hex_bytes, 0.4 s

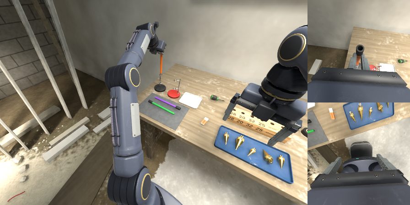R 270 300 218, 0 100 0, 70 0 -71, 110. L 45 308 799, 38 66 64, 86 -1 -51, 13. Camera 596, 0 68 73, 100 0 0

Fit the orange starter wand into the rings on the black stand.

80080080080080080000079A7FE85C8017E6801FF5
